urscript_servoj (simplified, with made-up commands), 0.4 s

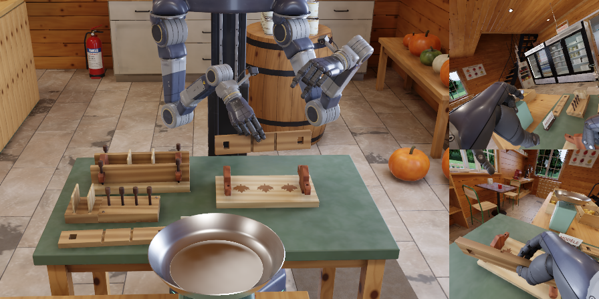R joints -37 10 -4 119 -4 -78 44, 392 83 162, 4 49 -87, 99 9 9, 10, tips 14 34 124, 24 59 126, 6 60 125, -10 42 56, -22 42 51. L joints 35 40 -6 105 78 -94 -15, 485 185 350, 23 -62 -75, -68 45 -58, 54, tips 15 0 125, 15 -94 125, 6 -43 74, -10 -40 66, -22 -39 59. Torso joints 663. Base. Camera 2015 -79 895, -90 3 -43, 3 100 0
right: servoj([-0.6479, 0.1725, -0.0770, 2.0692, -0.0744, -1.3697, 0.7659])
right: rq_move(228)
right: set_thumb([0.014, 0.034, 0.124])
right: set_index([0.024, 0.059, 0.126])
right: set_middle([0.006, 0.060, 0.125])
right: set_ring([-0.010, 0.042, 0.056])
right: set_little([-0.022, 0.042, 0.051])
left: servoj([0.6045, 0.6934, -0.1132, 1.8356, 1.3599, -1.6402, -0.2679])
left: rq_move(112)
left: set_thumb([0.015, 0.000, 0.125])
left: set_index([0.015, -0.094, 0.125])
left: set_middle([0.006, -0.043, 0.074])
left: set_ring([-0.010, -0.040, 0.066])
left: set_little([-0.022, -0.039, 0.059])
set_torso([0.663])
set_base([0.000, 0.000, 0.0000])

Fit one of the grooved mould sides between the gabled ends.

right: servoj([-0.6981, 0.0742, -0.1161, 1.9624, -0.2038, -1.2879, 0.9509])
right: rq_move(255)
right: set_thumb([0.018, 0.061, 0.113])
right: set_index([0.021, 0.043, 0.120])
right: set_middle([0.005, 0.048, 0.119])
right: set_ring([-0.010, 0.041, 0.057])
left: servoj([0.6095, 0.6813, -0.1258, 1.8920, 1.2630, -1.6447, -0.0951])
left: rq_move(111)
left: set_middle([0.007, -0.043, 0.074])
left: set_little([-0.021, -0.039, 0.059])
set_base([0.000, 0.000, -0.0001])
